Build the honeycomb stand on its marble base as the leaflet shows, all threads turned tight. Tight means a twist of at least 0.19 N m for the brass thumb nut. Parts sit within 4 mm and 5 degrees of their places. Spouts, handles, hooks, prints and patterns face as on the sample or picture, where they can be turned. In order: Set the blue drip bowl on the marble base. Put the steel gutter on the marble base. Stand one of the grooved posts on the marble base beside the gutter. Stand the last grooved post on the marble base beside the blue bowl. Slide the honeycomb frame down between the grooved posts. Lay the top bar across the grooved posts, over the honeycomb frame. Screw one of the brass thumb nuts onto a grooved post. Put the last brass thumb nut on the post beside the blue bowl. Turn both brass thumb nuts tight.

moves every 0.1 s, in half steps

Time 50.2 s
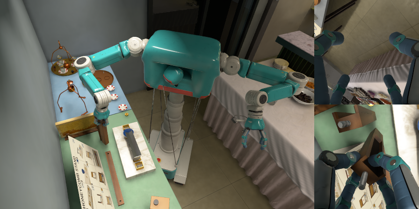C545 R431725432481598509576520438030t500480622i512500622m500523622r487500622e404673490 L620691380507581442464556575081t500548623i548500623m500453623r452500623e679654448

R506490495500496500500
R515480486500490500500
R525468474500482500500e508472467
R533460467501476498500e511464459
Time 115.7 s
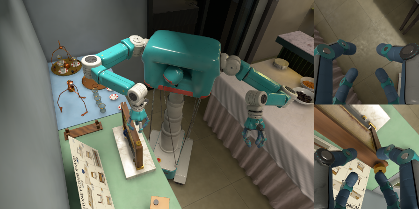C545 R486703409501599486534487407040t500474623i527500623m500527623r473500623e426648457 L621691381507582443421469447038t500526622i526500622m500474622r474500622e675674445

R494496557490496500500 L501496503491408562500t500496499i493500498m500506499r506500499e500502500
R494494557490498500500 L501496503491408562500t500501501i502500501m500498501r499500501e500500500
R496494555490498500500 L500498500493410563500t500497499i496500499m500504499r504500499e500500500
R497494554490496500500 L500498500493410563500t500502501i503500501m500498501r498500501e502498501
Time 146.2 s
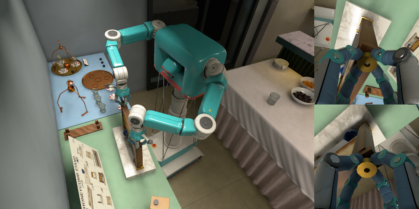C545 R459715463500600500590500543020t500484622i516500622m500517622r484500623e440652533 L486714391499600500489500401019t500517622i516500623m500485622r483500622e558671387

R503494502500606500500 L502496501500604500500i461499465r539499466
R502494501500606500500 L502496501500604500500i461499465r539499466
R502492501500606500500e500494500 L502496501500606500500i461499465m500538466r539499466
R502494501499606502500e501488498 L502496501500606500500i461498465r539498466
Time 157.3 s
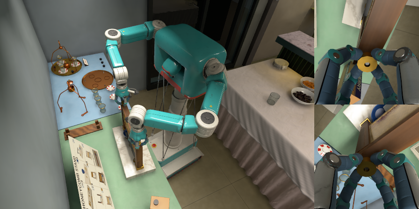C545 R459715463500600499407500463020t500484622i516500622m500516622r483500622e440650533 L486714391499600500516500599019t500518622i516500622m500485622r484500622e559663385

R501496503500606500500 L502496501500606500500i460498465r539498466
R502496501500606500500e501494498 L502496501500606500500i460498465r539498466
R502496501500606500500 L502496501500604500500i460498465r539498466
R501496503500604500500 L503496502500604500500i460498465r539498466
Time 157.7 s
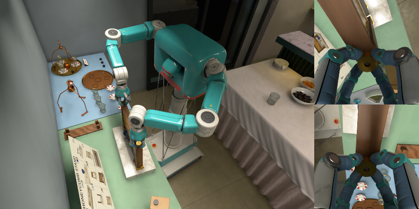C545 R459716463500600500408500539020t500484622i516500622m500516622r483500622e440650532 L486715391498600500580501560019t500517622i516500622m500485622r484500622e559662385

R501496503500606500500 L503496502500606500500i460498465r539498466
R501496503499600502500e500492500 L502496501500598500500i460498465r539498466
R502496501499562502500 L502496501500562500500i460498465r539498466
R502496501500524500500 Li460498465m500538468r539498466
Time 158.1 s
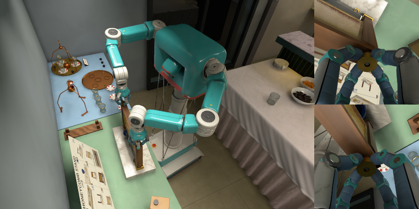C545 R459716463500600499443500582020t500484622i516500622m500516622r483500622e440649532 L486715391498600500600502507019t500517622i516500622m500485622r484500622e559661385

Li460498465r539498466
Li460498465r539498466
Rt500523485i468499476m500469478r533499476 Lt500477486i467498476m500531478r532498477
Rt500508496i487500494m500488494r513500494 Lt500492496i487499494m500512494r513499494
Rt500499500i501500500m500501500r499500500 Lt500501500i501500500m500499500r499500500
Rt500498500i502500500m500502500r498500500 Lt500502500i502500500m500498500r498500500
Rt500497500i503500500m500503500r497500500 Lt500503500i503500500m500497500r498500500
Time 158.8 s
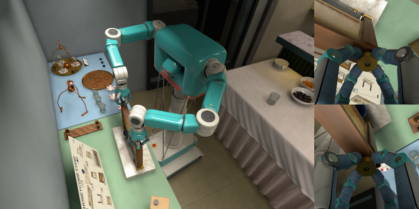C545 R459715463500600500444500583024t500481623i519500623m500519622r481500623e440649532 L486714391498600500600502507024t500520622i519500623m500483623r481500623e559661385

Rt500497500i503500500m500503500r497500500 Lt500503500r498500500
Li502500500m500498500
Ri503500500r498500500 Lt500499500
Rt500499500m500502500r498500500 Lt500499500i503500500m500497500r498500500
Rt500498500i502500500r498500500 Lt500501500m500497500r497500500
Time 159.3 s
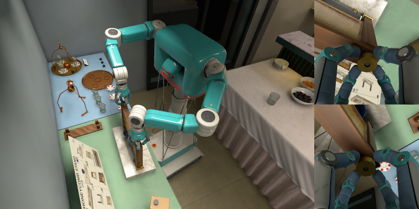C545 R459715463500600500444500583030t500478623i522500623m500522622r478500623e440649532 L486714391498600500600502507028t500521622i521500623m500480623r479500623e559661385

R502496501500492500500i502500500m500502501 L502498501500494500500m500497500
R502496501500454500500 L502496501500456500500i502500500
R502496501500414500500 L502496501500416500500t500501501
R503498502500394500500 L502496501500396500500r499500500e499512502
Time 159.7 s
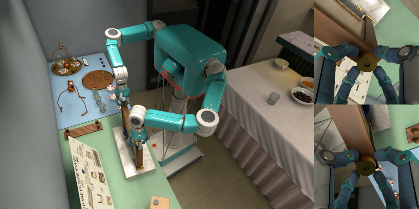C545 R459715463500600500421500561034t500476623i524500623m500524623r476500623e440650532 L486714391499600500593501537033t500523623i524500623m500477623r477500623e559662385

R503498502500388500500 L502498501500390500500m500499500
R502498501500388500500e500500500 L502498501500392500500
R501498503500388500500 L502496501500390500500
R499496502500390500500 L502496501500392500500
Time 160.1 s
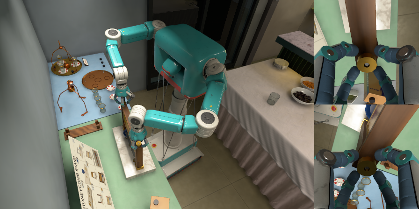C545 R459715463500600500401500483034t500476623i524500623m500524623r476500623e440650533 L486714391499600501537500593034t500524623i524500623m500476623r476500623e559664385

R502496501500390500500 L502498501499392502500
R502498501500388500500e501496498 L501498503499390502500
R502498501500388500500 L501496503500392500500
R502496501500390500500 L502496501500392500500
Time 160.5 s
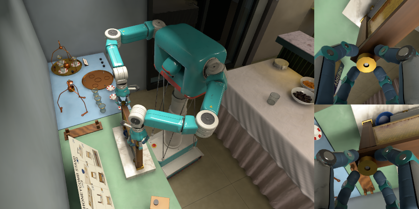C545 R459715463500600500445500416034t500476623i524500623m500524623r476500623e440650533 L486714391498600500460499591034t500524623i524500623m500476623r476500623e559664385

R502498501500388500500 L502498501500390500500
R502496501500388500500 L502498501500392500500
R502498501500388500500 L502496501500390500500
R502498501500388500500e500498500 L502496501499390502500
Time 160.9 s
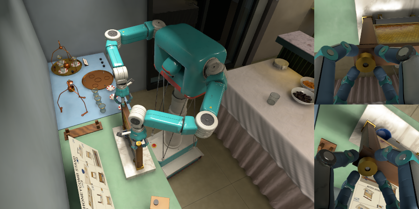C545 R459715463500600500524500403034t500476623i524500623m500524623r476500623e440652533 L486714391499600501406499534034t500524623i524500623m500476623r476500623e559666386

R502496501500390500500 L502496501499392502500
R502496501500390500500 L502498501500392500500
R502496501500388500500 L502496501500390500500
R502498501500388500500e501498498 L502498501500390500500
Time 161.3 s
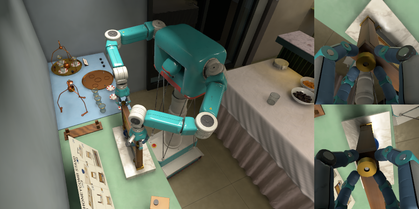C545 R459715463500600500587500451034t500476623i524500623m500524623r476500623e440652533 L486714391499600500410499456034t500524623i524500623m500476623r476500623e559668386

R502498501500388500500 L501498503500392500500e499516504
R502496501499388502500 L501496503500392500500
R502498501500390500500 L502498501500392500500
R502496501500390500500 L502496501499392502500
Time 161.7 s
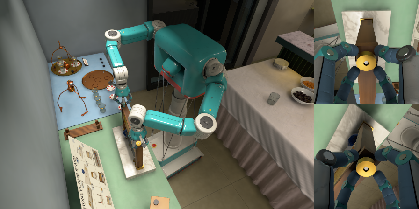C545 R459715463500600500595500531034t500476623i524500623m500524623r476500623e440652533 L486714391499600500469500405034t500524623i524500623m500476623r476500623e558671387

R502498501500388500500e500496500 L502496501500392500500
R502498501500388500500 L502496501500392500500
R501496503500398500500 L502498501500398500500
R502496501500434500500 L502498501500434500500
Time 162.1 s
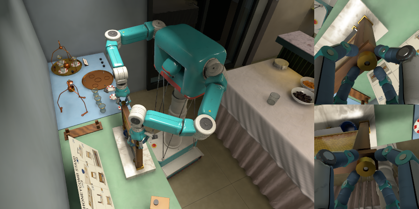C545 R459715463500600500544500590034t500476623i524500623m500524623r476500623e440652533 L486714391499600500545501411034t500524623i524500623m500476623r476500623e558673387

hold
hold
R502498501t500503500i496500500m500496500r504500500 Lt500495500i496500500m500503501r504500500
Rt500504500i495500500m500495500r505500500 Lt500494500i495500500m500504501r505500500
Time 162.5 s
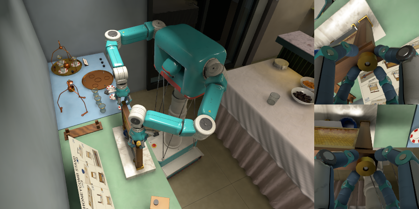C545 R459715463500600500534500594033t500477623i523500623m500523623r477500623e440652533 L486714391499600500554501416033t500523623i524500623m500476623r476500623e558673387

Rm500495500 Lt500494500i495500500m500504500r505500500
Rt500504500i495500500m500494500r505500500 Lt500499500i495500500m500506500r505500500
Rt500504500i495500500m500495500r505500500 Li495500500m500506499r505500500
Rt500499500i495500500m500499500r500500499 Li495500500m500506500r503500500
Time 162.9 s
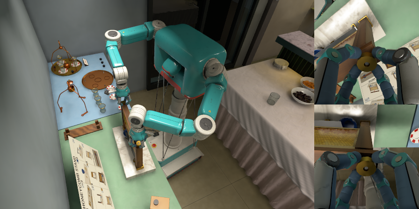C545 R459715463500600500535500594025t500481623i519500623m500518624r481500624e440652533 L486714391499600500554501416025t500520624i519500624m500482624r481500624e558673387

Rt500506497i491500496m500489495r511500495 Lt500497499i498500499m500502499r502500499
Rt500518490i474500484m500473483r528500483 Lt500484492i481500489m500518490r519500489
Rt500523486i469500477m500467476r533500477 Lt500474484i467500475m500532476r534500475
Rt500522487i470500479m500469478r532500478 Lt500468477i460500464m500540464r541500464
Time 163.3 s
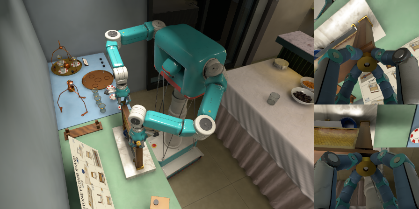C545 R459716463500600500535500594020t500482622i516500622m500516623r483500623e440652533 L486715391499600500554501416020t500517623i516500622m500484622r483500622e558673387

Li461500465m500539465
Rr531500479 Lt500470478i461500466r539500466
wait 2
R502496501499542502500 L501494503499542502500
R502496501499586502500 L501494503500584500500
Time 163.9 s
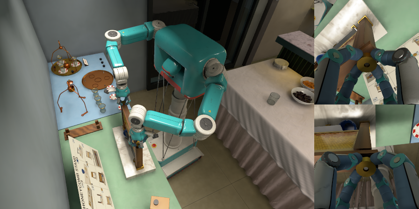C545 R459716463500600500553501585020t500483622i516500622m500516623r483500622e440652533 L486715391499600500536500407019t500517622i516500622m500484622r484500622e558673387

R502496501500604500500e501496498 L502494501500600500500
R502496501500604500500 L502496501500602500500
R501496503500606500500 L502496501500604500500
R501496503500606500500 L502494501500602500500
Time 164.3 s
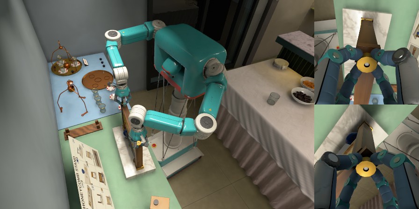C545 R459716463500600500597500524020t500483622i516500622m500516623r483500623e440652533 L486715391499600500463500407019t500517622i516500622m500484622r484500622e558670387

R501496503499606502500e500494500 L502496501500602500500
R502496501499606502500 L502496501500604500500e501496498
R501496503500606500500 L502496501500604500500
R501496503500606500500 L502496501500604500500
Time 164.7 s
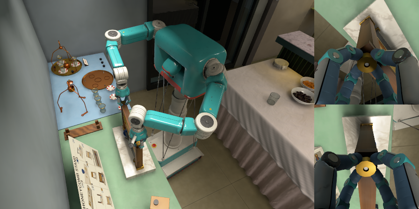C545 R459716463500600500586500449020t500483622i516500622m500516623r483500623e440652533 L486715391499600500409499458019t500517622i516500622m500484622r484500622e558669386

R501496503500606500500e500494500 L502496501500602500500
R502496501500606500500 L502496501500602500500
R502496501500606500500 L503496502500602500500
R502496501500606500500t500523485i467500475m499466475r534500475 L502496501500604500500
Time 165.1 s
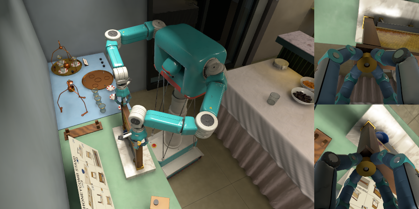C545 R459716463500600500525500403020t500483622i516500622m500516623r483500622e440652533 L486715391499600500405499532019t500517622i516500622m500484622r484500622e559667386

R501496503499606502500t500522487i469500477m499468477r532500477e500494500 L501496503500604500500
R501496503499598502500t500520488i471500479m499470479r531500479 L501496503500596500500
R501496503500562500500t500522487i469500477m499468477r532500477 L502494504500562500500
R501496503500524500500t500524484i466500473m499465472r535500473
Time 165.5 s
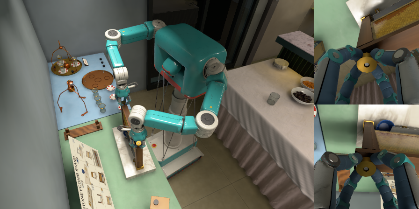C545 R459716463500600500469500405020t500483622i516500622m500516623r483500622e440651533 L486715391499600500436499577019t500517622i516500622m500484622r484500622e559665385

Rt500527481i463500468m499462468r538500468 L501496503
R501494503500500500500t500528480i462500466m499461466r539500466
R501494503500508500500m499461466 L502494504500508500500
R501496503500546500500m499461466 L501496503500546500500
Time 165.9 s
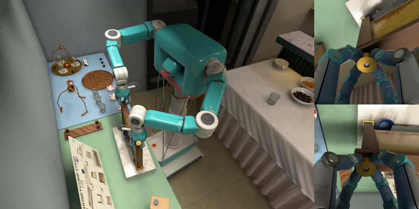C545 R459716463500600500463500407020t500483622i516500622m500516622r483500622e440651533 L486715391499600500441499581019t500517622i516500622m500484622r484500622e559665385

R502496504500578500500 L501496503500580500500
R502494504500562500500 L502496504500562500500
L502494504500526500500
hold
